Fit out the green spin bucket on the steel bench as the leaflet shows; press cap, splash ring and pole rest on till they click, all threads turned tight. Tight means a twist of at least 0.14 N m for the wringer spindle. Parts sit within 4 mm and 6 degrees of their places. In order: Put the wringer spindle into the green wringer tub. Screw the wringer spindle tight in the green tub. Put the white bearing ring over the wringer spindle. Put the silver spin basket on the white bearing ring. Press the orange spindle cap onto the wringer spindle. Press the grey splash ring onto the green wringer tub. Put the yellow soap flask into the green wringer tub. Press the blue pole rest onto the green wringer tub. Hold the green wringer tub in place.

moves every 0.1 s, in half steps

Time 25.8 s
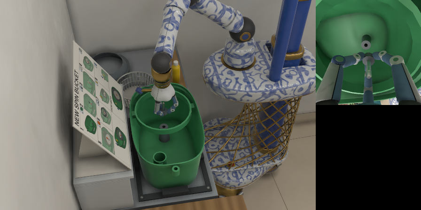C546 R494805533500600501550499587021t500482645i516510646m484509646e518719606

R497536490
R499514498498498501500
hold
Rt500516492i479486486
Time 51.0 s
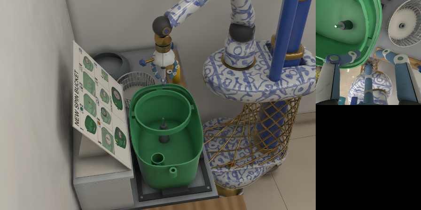C546 R496786566500600499507501600041t500472646i525514647m476515647e564695598

R503506611502506499500
R502516609502508499500
R502524609503508500500
R500528608501508502500
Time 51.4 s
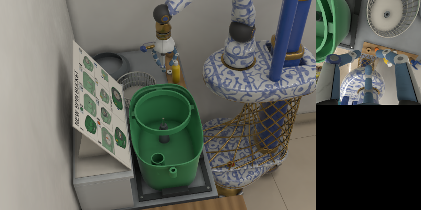C546 R496790590500600499512501599041t500472646i525514647m476515647e566691609

R501530605500508500500
R502534604502508499500
R506540601502508499500
R512546600502506499500
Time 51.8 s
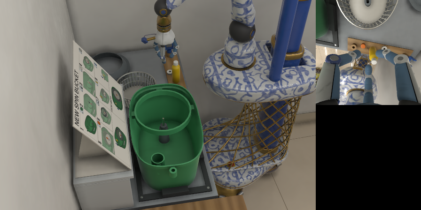C546 R497799613501600498518502598041t500472646i525514647m476515647e565691614

R516554594503506500500
R517562586501508502500
R516572574501508502500e448516478
R513582560502506499500e433524474
